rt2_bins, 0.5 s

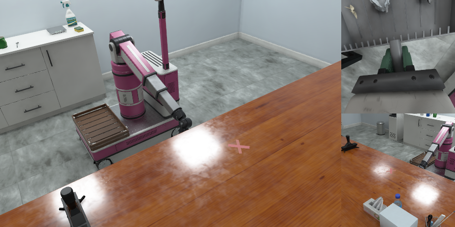R -59 791 406, 40 25 -88, 54 -84 0, 22. Camera 693 2001 1703, -41 -71 -57, -84 53 -6

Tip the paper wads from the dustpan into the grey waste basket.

0 145 139 151 94 178 124 255
